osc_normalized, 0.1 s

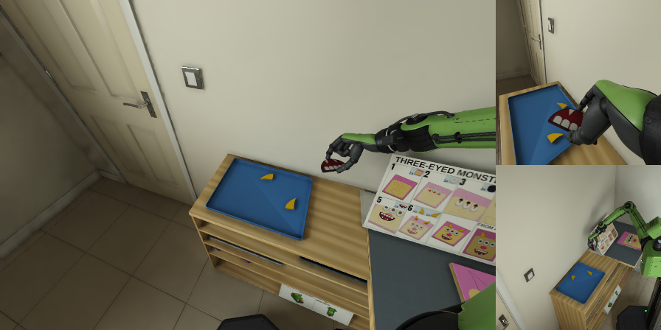R 519 -331 287, -4 39 -92, 98 18 3, 28, tips 15 16 124, 15 74 125, 6 44 67, -10 41 60. Base. Head -7 46. Camera 131 -10 709, 69 -8 -72, -12 -99 0

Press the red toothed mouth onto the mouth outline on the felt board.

[0.001, -0.002, 0.002, 0.000, 0.000, 0.000, 0.71, 0.000, 0.000, 0.000, 0.000, 0.000, 0.000, 0.000, 0.000, 0.000, 0.000, 0.000, 0.000, 0.000, 0.000, -0.098, 0.000, 0.000]
